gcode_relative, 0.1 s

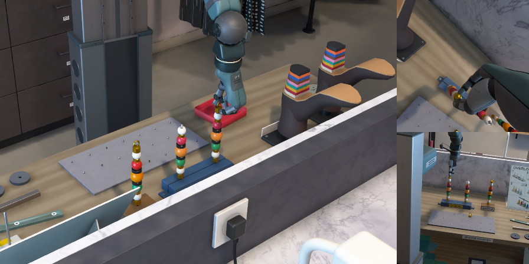R 639 -23 200, -60 -8 -80, 79 11 -60, 5, tips 14 32 124, 16 58 124, 7 45 63. Base. Camera 1838 -828 1048, -72 44 -54, 50 86 4

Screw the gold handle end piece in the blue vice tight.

G91 G1 X-0.3 Y-1.2 Z-0.4 A0.1 B0.0 C-12.7 S0.0
